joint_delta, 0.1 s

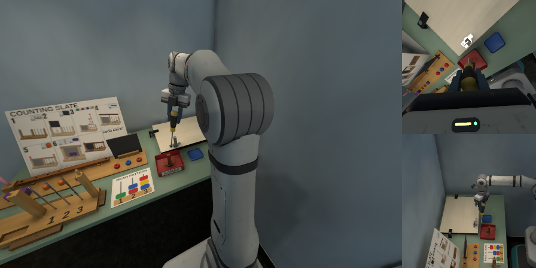R joints 5 9 85 12 87 -149, 531 0 223, 1 20 -98, -60 -78 -17, 32. Torso joints 227. Base. Camera 4 113 515, 74 -34 -58, -42 -91 0

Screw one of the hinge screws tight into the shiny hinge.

R430576386422539394469 B500500500
